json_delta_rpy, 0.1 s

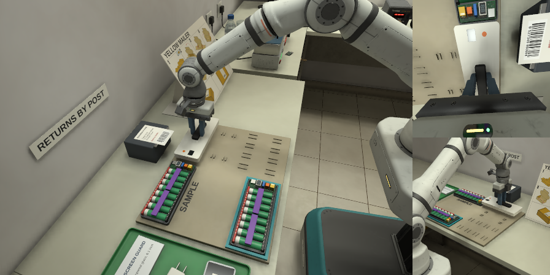R 732 -2 816, 0 0 -100, 99 -12 0, 23. Base. Camera 515 664 1408, 20 -72 -66, -97 -23 -5

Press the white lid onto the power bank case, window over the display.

{"arm": {"position": {"x": -11.1, "y": 12.6, "z": 5.7}, "rotation": {"roll": 0.0, "pitch": -0.1, "yaw": -9.6}, "grip": 0.12}}
